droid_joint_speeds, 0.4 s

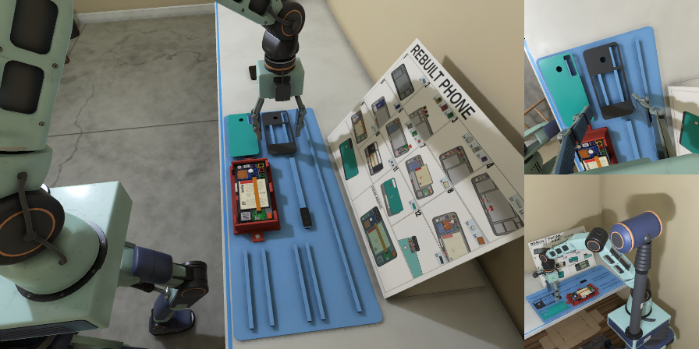R joints -49 35 -19 93 13 55 116, 456 306 45, -1 -1 -100, 100 1 -1, 85. Torso joints 306. Camera 369 -263 578, 4 63 -78, 99 -11 -3

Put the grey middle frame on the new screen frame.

[0.00, 0.10, 0.02, -0.10, 0.02, 0.00, 0.03, 0.38, 0.000]
